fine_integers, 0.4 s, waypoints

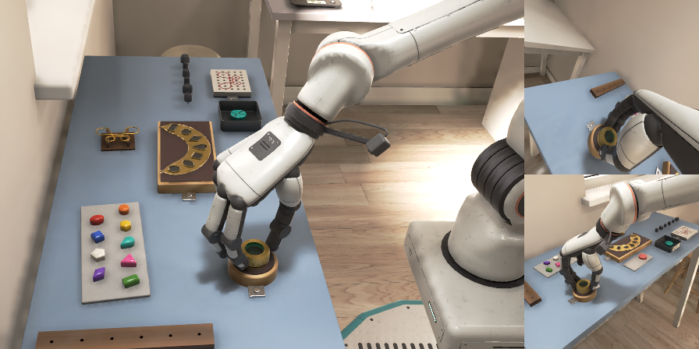R 517 153 49, -1 0 -100, 89 45 -1, 37, tips 21 37 176, 34 95 178, 9 95 177, -15 60 80, -31 59 72. Base. Camera 596 865 684, -9 -81 -57, -100 6 8
51683,15299,4886,-16365,-26730,99,3719,2131,3661,17648,3402,9489,17764,854,9531,17704,-1453,6006,7996,-3112,5916,7239,0,0,0

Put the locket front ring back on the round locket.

51744,15370,4941,-22465,-22024,95,2256,2545,7571,16289,3108,7512,17180,803,7739,16976,-1484,6047,7985,-3049,5912,7220,5,-14,0
